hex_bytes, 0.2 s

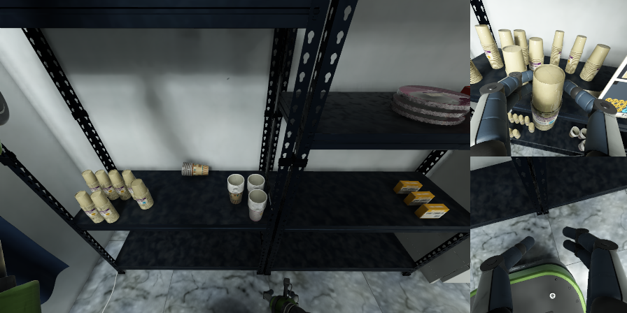R 173 844 214, 12 84 52, 98 -3 -18, 44, tips 0 -31 145, 12 30 146, -12 31 146. L -314 -191 395, -11 29 95, 99 -1 12, 44, tips 0 30 145, 12 -30 147, -12 -32 146. Base. Head 0 38. Camera 1277, 0 62 79, 100 0 0

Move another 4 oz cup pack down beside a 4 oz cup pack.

800800800800800800A5E8008008008008008008008008005D87877DB7E57EE81FC4F800800800800800800800800800800800800800800
